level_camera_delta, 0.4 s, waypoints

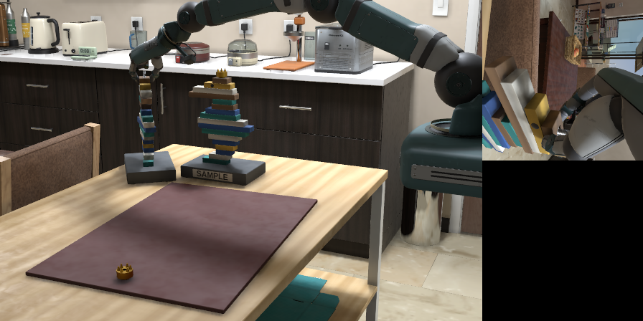R -262 254 1721, -15 76 64, -98 -3 -20, 12, tips 16 28 124, 16 65 125, 6 45 62. Base. Camera 526, 0 27 96, 100 1 0

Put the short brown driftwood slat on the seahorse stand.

R499501500500500500504t500496500i500503500m500500500 B500500500
